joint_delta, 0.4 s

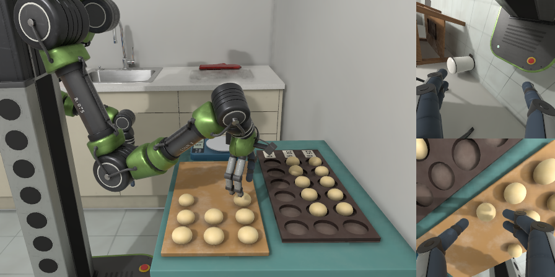R joints 20 13 115 42 -111 125, 510 -307 923, 0 0 -100, -56 -83 0, 60, tips 0 -39 146, 12 38 147, -12 38 147. L joints -4 -52 126 0 -74 -71, 147 129 713, 16 -63 -76, -19 74 -65, 126, tips 0 75 145, 12 -74 147, -12 -74 147. Torso joints 577. Base. Camera 383 -1051 1351, 5 93 -38, 100 -6 -2

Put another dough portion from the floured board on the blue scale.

R499498497499502498501t500500500i500500500m500500500 B500500500
